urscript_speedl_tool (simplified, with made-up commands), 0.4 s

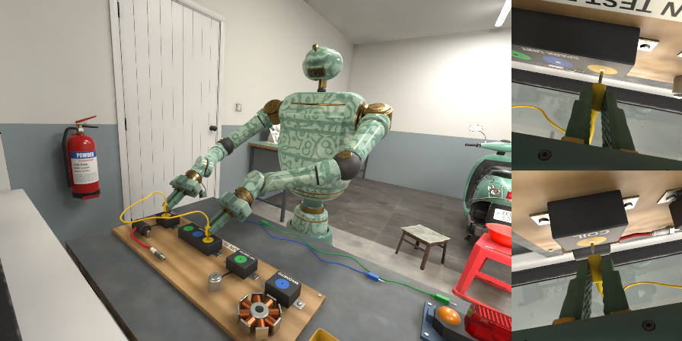R -287 342 774, -43 54 -72, 86 0 -51, 12. L -109 341 628, -63 53 -57, 67 -1 -74, 12. Base. Camera 423, 2 24 97, 100 -7 0

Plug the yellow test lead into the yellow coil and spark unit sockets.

right: speedl(in_tool([0.018, 0.000, 0.014, 0.00, 0.00, 0.00]), a=5)
right: rq_move(255)
left: speedl(in_tool([0.021, -0.001, 0.010, 0.00, 0.00, 0.00]), a=5)
left: rq_move(254)
set_base([0.000, 0.000, 0.000])
